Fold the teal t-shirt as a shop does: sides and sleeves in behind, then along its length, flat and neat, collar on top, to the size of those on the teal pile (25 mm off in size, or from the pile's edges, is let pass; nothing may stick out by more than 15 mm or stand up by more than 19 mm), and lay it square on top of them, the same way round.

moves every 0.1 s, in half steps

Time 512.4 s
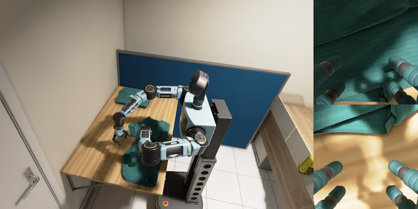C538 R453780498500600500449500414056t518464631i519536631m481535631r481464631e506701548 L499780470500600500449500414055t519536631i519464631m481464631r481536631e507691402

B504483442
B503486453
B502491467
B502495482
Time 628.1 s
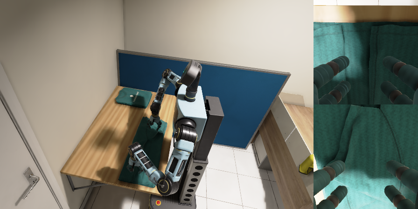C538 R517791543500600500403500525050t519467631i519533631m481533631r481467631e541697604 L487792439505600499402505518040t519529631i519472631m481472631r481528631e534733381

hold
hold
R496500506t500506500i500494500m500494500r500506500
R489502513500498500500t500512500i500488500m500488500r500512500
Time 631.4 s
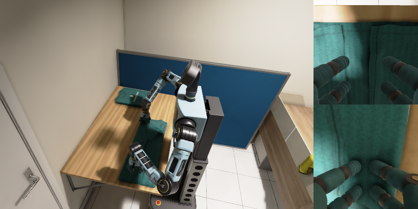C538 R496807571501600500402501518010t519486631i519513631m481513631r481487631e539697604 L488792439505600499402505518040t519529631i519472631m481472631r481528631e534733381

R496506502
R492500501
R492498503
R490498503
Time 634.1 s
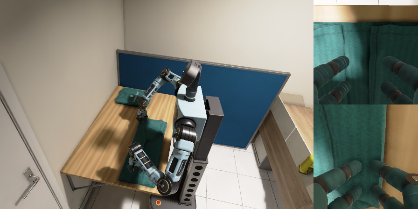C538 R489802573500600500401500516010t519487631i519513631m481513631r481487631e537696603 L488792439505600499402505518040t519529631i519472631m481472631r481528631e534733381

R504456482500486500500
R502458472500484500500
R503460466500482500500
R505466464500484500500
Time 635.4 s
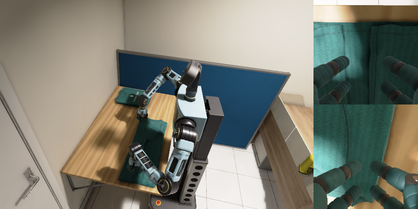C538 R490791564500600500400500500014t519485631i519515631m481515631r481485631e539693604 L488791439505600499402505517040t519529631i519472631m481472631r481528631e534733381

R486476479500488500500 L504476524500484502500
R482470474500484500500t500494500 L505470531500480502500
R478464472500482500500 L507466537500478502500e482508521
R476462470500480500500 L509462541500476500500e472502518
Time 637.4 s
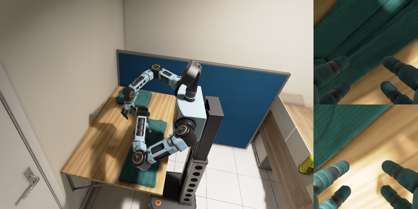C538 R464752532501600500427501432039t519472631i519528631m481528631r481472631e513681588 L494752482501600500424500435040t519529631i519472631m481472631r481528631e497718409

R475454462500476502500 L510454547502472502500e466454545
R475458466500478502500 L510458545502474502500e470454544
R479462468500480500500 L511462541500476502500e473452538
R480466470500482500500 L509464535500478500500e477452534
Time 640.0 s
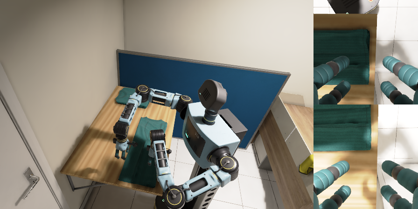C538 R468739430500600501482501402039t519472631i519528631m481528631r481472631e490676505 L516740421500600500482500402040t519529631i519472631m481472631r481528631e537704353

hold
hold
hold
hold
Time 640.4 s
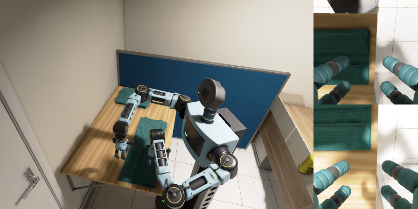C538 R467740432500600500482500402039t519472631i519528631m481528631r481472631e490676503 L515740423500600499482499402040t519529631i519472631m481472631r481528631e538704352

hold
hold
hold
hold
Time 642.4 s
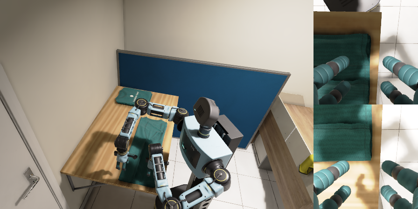C538 R468769431500600500482500402039t519472631i519528631m481528631r481472631e490704503 L515769422500600500482500402040t519529631i519472631m481472631r481528631e538731351

R502554500e500556498 L504556500e500556500
R502556500e500558498 L502556498e500556500
R502556498e500558498 L502554498e500558500
R502556498e498560498 L502556498e500558500
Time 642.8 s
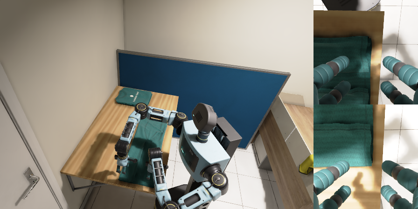C538 R468779431500600500482500402039t519472631i519528631m481528631r481472631e490714503 L515779422500600500482500402040t519529631i519472631m481472631r481528631e538741351

R502554498e500558498 L502556500e500558500
R502552500e500558498 L502554500e500556500
R502544500e500552498 L502544500e498552502
R502534500e500542498 L502532500e498542500
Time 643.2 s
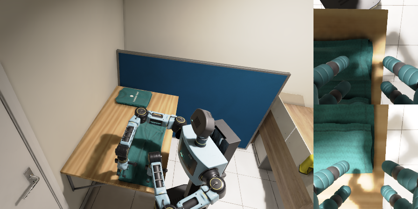C538 R468788431500600500482500402039t519472631i519528631m481528631r481472631e490723503 L515788422500600500482500402040t519529631i519472631m481472631r481528631e538751352

Re500524498 L502520500
R504508500
hold
hold
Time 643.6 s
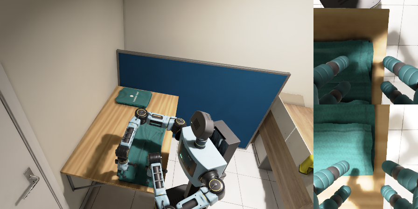C538 R468789431500600500482500402039t519472631i519528631m481528631r481472631e490726503 L515790422500600500482500402040t519529631i519472631m481472631r481528631e538754352

L502500498
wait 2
R502506498 L500506498
R500514496 L498514498e501492492
R501522494 L496524496e501490490
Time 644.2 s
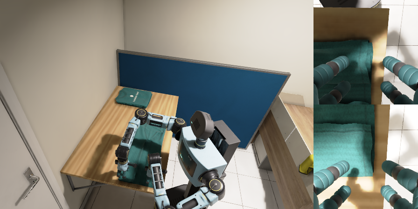C538 R468791430500600501482501402039t519472631i519528631m481528631r481472631e490727503 L515791422500600500482500402040t519529631i519472631m481472631r481528631e538754351

R501528494 L496528496e501486488
R500532496 L494532496e505500490
R500534496 L496534496e507508493
R500536496 L496536496
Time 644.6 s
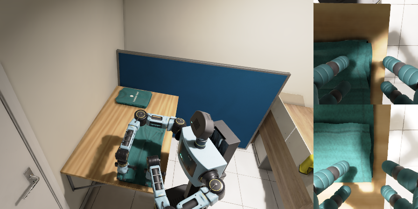C538 R467797429500600501482501402039t519472631i519528631m481528631r481472631e490729501 L514797421500600500482500402040t519529631i519472631m481472631r481528631e539753350

R500536496 L496536496
R500536496 L498536496
R502536498 L500536498502500500500
R502534498 L502536498
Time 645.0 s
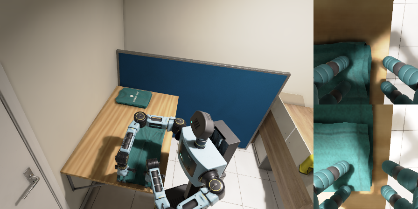C538 R467803429500600501482501402039t519472631i519528631m481528631r481472631e490732500 L513803420500600500482500402040t519529631i519472631m481472631r481528631e540755349

R502532500 L502532500504500500500
R502528500502500500500 L502528500
R502524500 L502524498
hold
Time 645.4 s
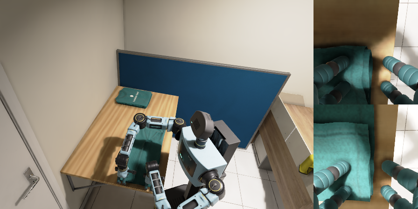C538 R467808429500600501482501402039t519472631i519528631m481528631r481472631e490734499 L513808420500600501482501402040t519529631i519472631m481472631r481528631e541758349

L502506498
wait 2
R502502500 L500502500i500500501
R502504498t500499500 Lm500501501
R500504496 L500502498
R501502494 L501502494
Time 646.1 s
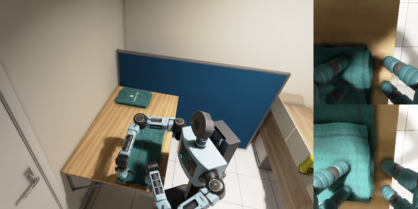C538 R467808429500600502482502402040t519472631i519528631m481528631r481472631e489735499 L513808420500600502482502402041t519529631i519472631m481472631r481528631e541758349

R501502490 L499504490
R499502488 L499504486i500501500
R499502484 L499504484500500500500
R497502484 L500504482
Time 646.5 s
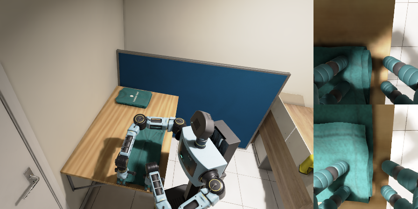C538 R467808427500600502482502402041t519471631i519528631m481528631r481471631e489735497 L513808419500600502482502402041t519529631i519471631m481471632r481528631e542758347

R498502482502500500500t500501500 L498504482502500500500
R500502482504500500500r500502500 L498504482502500498500i500502500m500503499
R499502486t500502500 L499504486502500498500
hold
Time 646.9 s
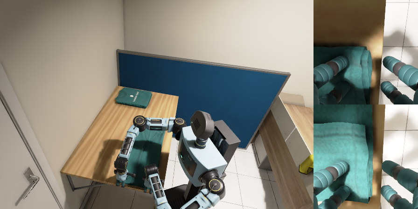C538 R466808425500600504482504402041t519471631i519528631m481528631r481471631e489735493 L512808416501600504482504402041t519529631i519471631m481471631r481528631e544758345

Li500503499
R502502498 Li500503500
Rr500502500
hold
Rt500502500
Rr500502500
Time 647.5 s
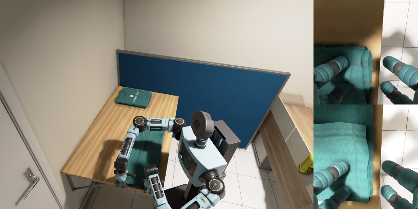C538 R466808424500600504482504402040t519472631i519528631m481528631r481472631e489735493 L512808416501600504482505402040t519529631i519472631m481472631r481528631e544758344

hold
Rr500503501 Li500503499
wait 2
Rr500502500
Li500501500
hold
Rr500502499 Lm500501500
Lm500501501
R501504494504500498500 L501504494504500500500i500500501
R499506488512500497500 L499506486514500499500
R498508482520500496500t500500501 L498508480522500496500
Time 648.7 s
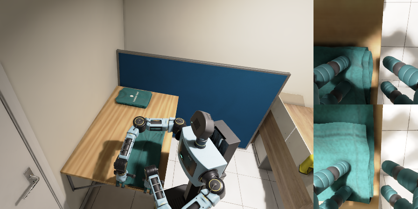C538 R466809424501600507482507402039t519472631i519528631m481528631r481473631e489735490 L512809415501600507482507402040t519529631i519472631m481472632r481528631e545758343

R496508478524500496500 L498510476525500494500i500501500
R496510476526500496500t500501500r500501500 L498510476527500494500
R498510478526500496500 L498510478526500496500
R500510478526500496500 L498510480526500496500i500502499m500503499
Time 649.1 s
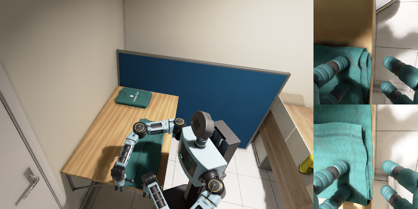C538 R465810421504597522482523404041t519471632i519528631m481528631r481472631e490737477 L512810412504597523483523404041t519529631i519471632m481471632r481528631e552761336

R500508480524500496500 L498510480524500496500
R498508480524500496500t500502499 L498510482524500496500
R498508482522498496500 L498508482522500496500
R497508484522498498500 L497508484520500496500
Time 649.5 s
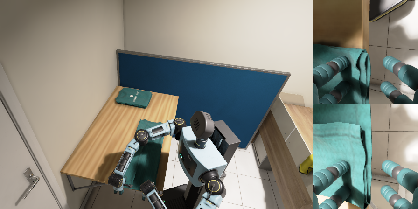C538 R465811418507593537483537409040t519472631i519528631m481528631r481472631e495740463 L511811409507593537483537409041t519529631i519472631m481472631r481528631e558763332

R499506486520500498500 L499508484520500496500
R499506486518500498500 L499506486518500498500
R499504488514500499500 L499506488516500497500m500503499
R503502492510500499500e575530420 L499504492
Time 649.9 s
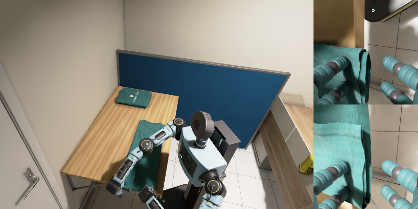C538 R464812415509588547484548414040t519472631i519528631m481528631r481471631e504745449 L511812407508588547484548414041t519529631i519471631m481472631r481528631e562764329

L500504496506500499500
Rr500503499 Li500502500
R504500502
Rt500501500 Li500503500
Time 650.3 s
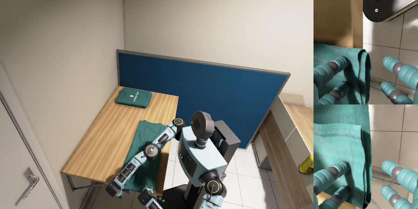C538 R465812415509587549484550415040t519472631i519528631m481528631r481472631e510747443 L511812406509586550484550415041t519529631i519471631m481472631r481528631e563764329

Rr500502500 Lm500502500
Rt500501501
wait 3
R502500504498498502500t500507500i500495500m500495500r500506500e472490526 L502498504496500500500t500495500i500506499m500505500r500496500
R501496508496500502500r500505500 L501496508494500501500i500505500
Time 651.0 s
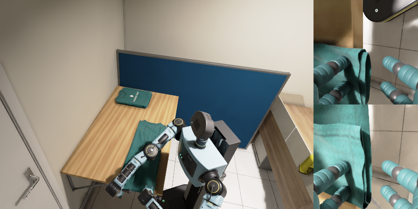C538 R465812415509587549485550415038t518473632i519527631m481527631r481473631e510747443 L511812406509586549484550415039t519528631i519472631m481472631r481527631e563764329

R503494510492500501500t500504499i500495500m500495500r500505500 L503494510492500501500i500505500r500496500
R503494510492500501500t500501499i500495500m500495500r500505500 L503494510t500496500i500505500m500505500r500496500
R503494510492500501500i500495500m500495500r500505500 L503494508494500501500t500496500i500505500m500505500r500496500
R503494510494500501500t500499500i500495500m500495500r500505500 L503494508494500501500t500496500i500505500m500504500r500496500
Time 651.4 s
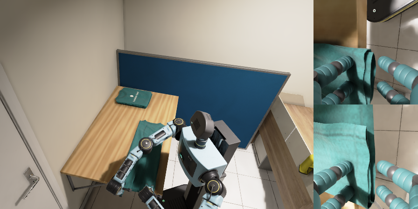C538 R465811416508588546484547413029t519476631i519521631m481521631r481477631e501743452 L511811408508588546484547413028t519522631i519477631m481477631r481522631e562764329

R503492510494500501500i500495500m500495500r500505500 L503494510494500501500t500496500i500505500m500505500r500496500
R503492510494500499500i500495500m500495500r500506500 L503494510494500501500t500496500i500505500r500496500
R503494510492500499500i500495500m500495500r500506500 L501494510494500501500t500496500i500505500m500504500r500496500
R505494510492500499500i500495500m500495500r500506500 L503494508494500501500t500496500i500505500m500504500r500496500
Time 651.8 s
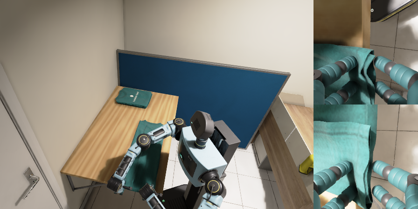C538 R465810417508590543484544411024t519475631i519515631m481516631r481482632e498741458 L511810409508590543484544412019t519517631i519482631m481482631r481518631e560763330

R505494510494500501500i500495500m500495500r500506500 L503496508494500501500t500495500i500505500m500504500r500496500
R503494510494502501500i500495500m500494500r500507499 L503496510494500501500t500495500i500506500m500504500r500496500
R503496510i500495500m500494500r500507499 L503496508494500499500t500495500m500504500r500496500
R503496508496500500500i500495500m500494499r500507499 L501496508t500495500i500506499m500504500r500496500
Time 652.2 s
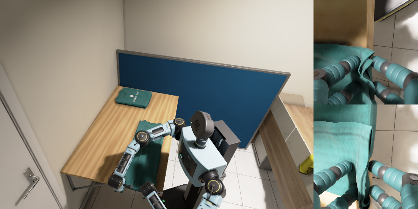C538 R465809419507592540483540410018t519475631i519510631m481511632r481488631e495739463 L511809410507591540483541410009t519512631i519487632m481486631r481514631e558763331

R504498504496500500500i500495500m500493499 L502498504496500500500t500495500i500506499m500504500r500496500
R502498502i500495500m500493499r500506500 Lt500494499i500506499m500505500r500501500
Ri500494500m500493499r500502499 Lt500494499m500505500
Ri500494500m500492499r500502499 Lt500496499i500504499m500505500
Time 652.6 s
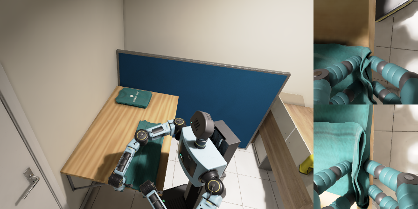C538 R465809419507592538483539409015t519475631i519506632m481509633r481489632e494738464 L511809411507592538484539409004t519509632i519488632m481490631r481513631e557762332

Rt500506498i500491495m500488494r500512495 Lt500499499i500502499m500506499
Rt500518494i500475484m500472483r500530484 Lm500506499
Rt500504500i500498499m500495498r500503499 Lm500507499
Rt500499501i500501501m500493497r500506498 Lm500507499
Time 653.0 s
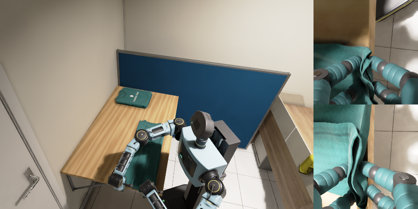C538 R465809419507592538483539409003t519481630i519499629m481507633r481489632e494739464 L511809411507592538483539409005t519509631i519488632m481492632r481515631e557762332

Rt500511497i500484490m500475486r500524488 Lt500494497i500510496m500510495r500492497
Rt500523489i500468475m500461471r500539473 Lt500483491i500526486m500526484r500475488
R502500502t500528485i500463466m500456461r500545464 Lt500473483i500539472m500538469r500462474
Lt500471481i500541467m500540465r500461470
hold
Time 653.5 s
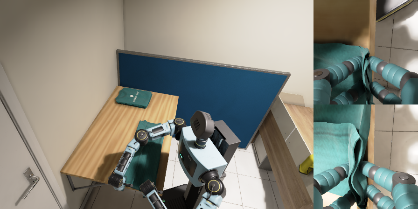C538 R465809419507592538483539409001t518482630i519499629m481506632r481490632e494739464 L511809411507592539483539410001t519508630i519491631m481495631r481511630e557762332

hold
R502492502 L502494502498500500500
R500486502496500502500 L502488502496500502500
R500476502494500501500 L502478502494500501500
R500472502492500501500i500464467 L502472504492500501500
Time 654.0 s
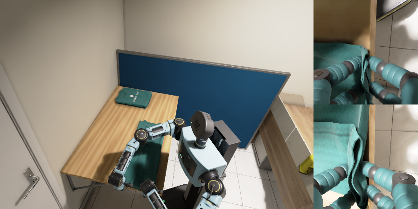C538 R465807419507593537483537409000t518482630i519498629m481506632r481490632e494737466 L511807411507593537483538409001t519508630i519491631m481495631r481511630e557761332

R502466504490500501500e490474525 L503468506490500501500
R501466506488500501500 L503466506488500503500
R501464510488500503500 L503464508488500503500
R503462512486500503500 L503462512486500503500
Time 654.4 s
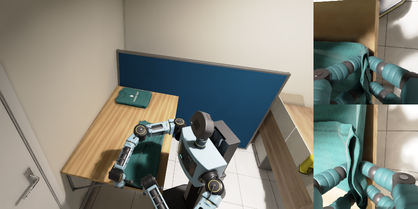C538 R465802419506595531483531407000t518482630i519498629m481506632r481490632e492733472 L512802411505595531483531407001t519508630i519491631m481495631r481511630e553759333

R503462514486500503500 L502462518486500503500
R502462518484500503500 L504462520484500503500
R504462520484500503500 L504462522484500503500
R504462522484500503500 L506462525484500503500
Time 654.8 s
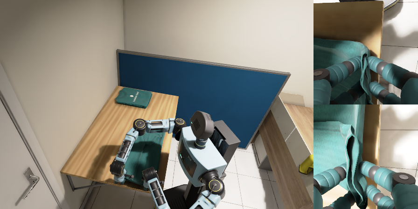C538 R465795422504598522483522404000t518482630i519499629m481506632r481490632e490729481 L512795414504597522482523404001t519508630i519491631m481495631r481511630e548755337

R504462524486500503500 L506462525484500503500
R504462524486500503500 L506462525484500503500
R506462527486500503500 L506464527484500503500
R506464527486500501500 L506466527486500503500
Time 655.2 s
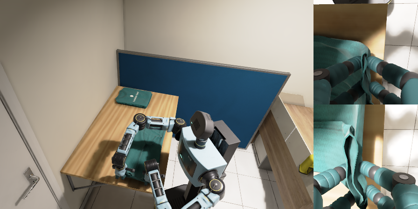C538 R466789426502599513482513402000t518482630i519499629m481506632r481490632e489726491 L513789418502599513482513402001t519508630i519491631m481495631r481512630e542750343

R506466529486500501500 L506468529486500503500
R506470529488500501500 L506470529488500503500
R506472527488500501500e508486547 L506472527488500503500e475464536
R506474525490500501500 L508474525490500503500e480462528
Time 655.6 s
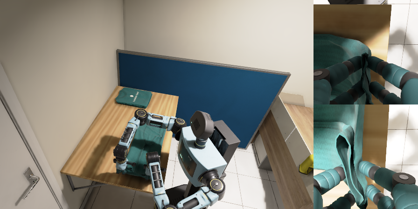C538 R466784430501600505482505402000t518482629i519499629m481506632r481490632e490725500 L513784423501600505482505402001t519508630i519491631m481495631r481512630e537746350

R506478521492500501500 L506478521492500501500e482458527
R505482516494500501500 L507482517494500501500e486464523
R503488510496500502500 L503488510
hold
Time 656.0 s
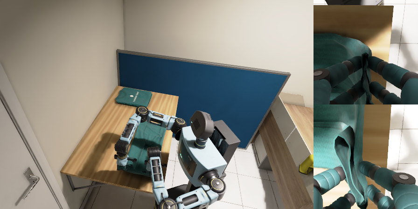C538 R467781434500600500482500402000t518482629i519499629m481506632r481490632e491723506 L514781426500600501482500402001t519508630i519491631m481495631r481512630e534739354

hold
hold
hold
R502498500
L504500498498500500500
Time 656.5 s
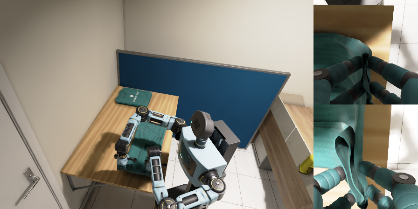C538 R467781434500600500482500402000t518482629i519499629m481506632r481490632e492723506 L514780426500600501482501402001t519508630i519491631m481495631r481512630e534739354

hold
L502500498
hold
hold
B499499500
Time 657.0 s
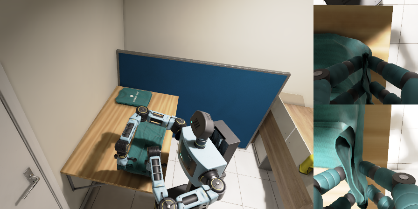C538 R467781434500600500482500402000t518482629i519499629m481506632r481490632e492723506 L514781426500600500482500402001t519508630i519491631m481495631r481512630e534739354

B497494500
B493487500
B488479500
R503498506498500500500 B484471499
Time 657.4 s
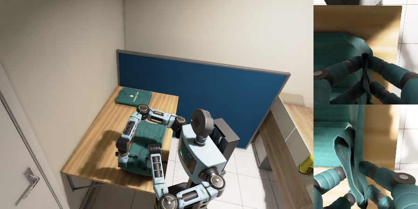C538 R468781440500600501482501402000t518482629i519499629m481506632r481490632e492723512 L515781433500600500482500402001t519508630i519491631m481495631r481512630e535739359

R503498506 B480464499
B477458499
B473452499
B471448499
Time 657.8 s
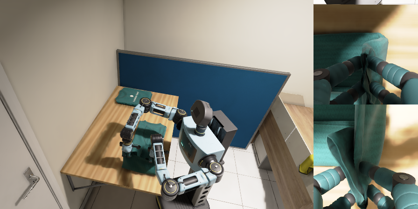C538 R471781462500600500482500402000t518482629i519499629m481506632r481490632e496723532 L518781454500600500482500402001t519508630i519491631m481495631r481512630e538739379

B469444499
B467441498
B465438498
B465437499
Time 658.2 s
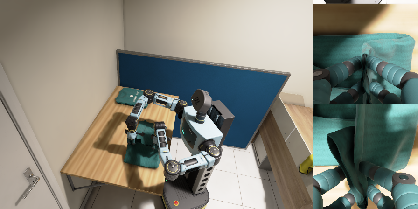C538 R476781492500600500481500402000t518482629i519499629m481506632r481490632e501723560 L523781484500600500481500402001t519508630i519491631m481495631r481512630e542739408

B466437499
B466439498
B467441498
B469444499
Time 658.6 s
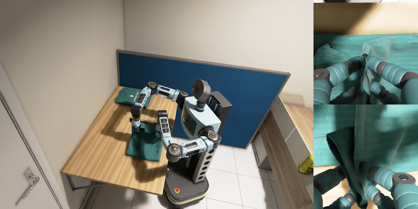C538 R481781522500600500481500402000t518482629i519499629m481506632r481490632e506723590 L528781514500600500481500402001t519508630i519491631m481495631r481512630e547739437

B471448499
B473453499
B477459499
B481465499
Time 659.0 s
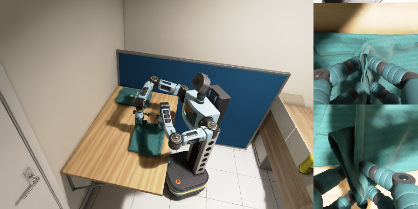C538 R485780544500600500481500402000t518482629i519499629m481506632r481490632e511723613 L532780536500600500480500402001t519508630i519491631m481495631r481512630e551739461

B484472499
B488479500
B493487500
B497494500
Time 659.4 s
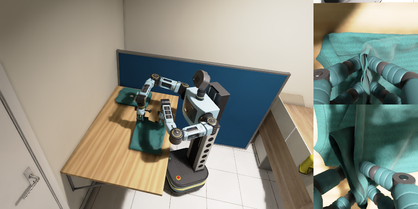C538 R487780553500600500481500402000t518482629i519499629m481506632r481490632e513723624 L534780545500600500480500402001t519508630i519491631m481495631r481512630e553739471

hold
hold
hold
hold
